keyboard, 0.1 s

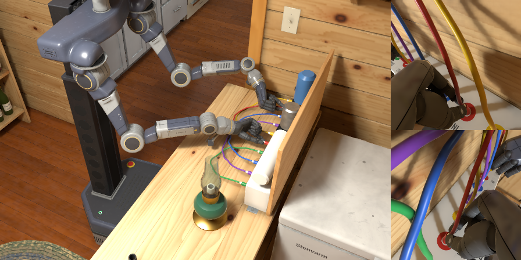R 261 1172 1191, 82 29 -49, 46 18 87, 0, tips 15 38 124, 16 55 126, 7 43 72, -10 40 64, -21 39 58. L 369 1173 1400, 91 26 -31, 40 -50 77, 0, tips 15 -36 125, 16 -53 126, 6 -44 71, -10 -40 63, -21 -39 57. Base. Camera 1235, 0 68 73, 100 1 0

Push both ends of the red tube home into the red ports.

R> d4 r1 s2 middle 0 0 -1 ring 0 0 -1 L> d4 s2 thumb 0 2 2 index 0 -2 2 B 0 0 0.1
